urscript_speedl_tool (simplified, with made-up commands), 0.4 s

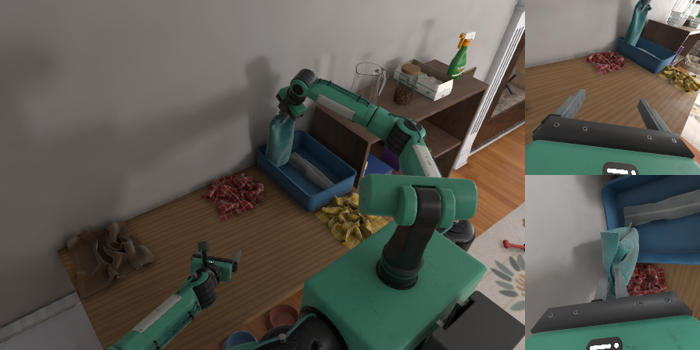R 107 891 1332, -27 90 33, 56 43 -71, 9. L -86 1019 807, 16 38 91, 99 -1 -17, 100. Base. Camera 1158, 3 66 75, 100 -4 0

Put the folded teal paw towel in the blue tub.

right: speedl(in_tool([0.009, -0.008, 0.058, 0.02, 0.00, -0.34]), a=5)
right: rq_move(245)
left: speedl(in_tool([0.000, 0.000, 0.000, 0.00, 0.00, 0.00]), a=5)
left: rq_move(24)
set_base([0.000, 0.000, 0.000])
